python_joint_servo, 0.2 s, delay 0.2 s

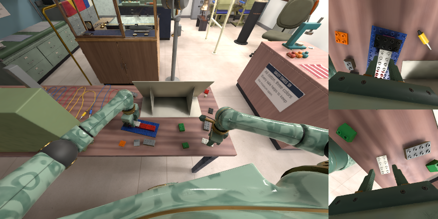R joints 17 65 -45 124 81 -96 26, 299 -313 47, 0 1 -100, 80 -60 0, 50. L joints 52 11 -59 69 81 -111 -34, 503 80 42, -1 0 -100, 89 -45 0, 31. Torso joints 385. Base. Camera 123 -17 614, 60 -14 -79, -23 -97 0
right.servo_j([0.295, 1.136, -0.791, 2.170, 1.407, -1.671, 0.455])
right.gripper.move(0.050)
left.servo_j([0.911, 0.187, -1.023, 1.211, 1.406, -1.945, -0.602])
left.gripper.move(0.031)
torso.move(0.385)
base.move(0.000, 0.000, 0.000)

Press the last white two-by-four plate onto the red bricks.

right.servo_j([0.290, 1.121, -0.796, 2.147, 1.391, -1.660, 0.440])
left.servo_j([0.899, 0.174, -1.028, 1.170, 1.368, -1.896, -0.642])
left.gripper.move(0.000)
